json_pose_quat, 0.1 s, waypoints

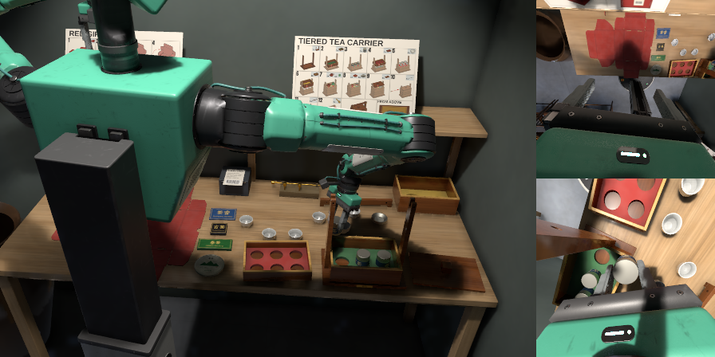R 458 -446 920, -17 17 -97, 73 69 -1, 42. L 423 252 1457, 0 0 -100, 0 -100 0, 110. Base. Camera -752 -481 1868, 82 18 -55, 22 -98 1
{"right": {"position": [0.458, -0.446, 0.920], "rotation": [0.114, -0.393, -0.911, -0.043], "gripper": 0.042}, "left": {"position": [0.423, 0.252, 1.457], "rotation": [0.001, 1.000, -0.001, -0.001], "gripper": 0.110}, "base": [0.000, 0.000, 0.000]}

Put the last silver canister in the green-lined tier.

{"right": {"position": [0.404, -0.479, 0.878], "rotation": [0.103, -0.505, -0.855, -0.056], "gripper": 0.036}, "left": {"position": [0.422, 0.251, 1.456]}}
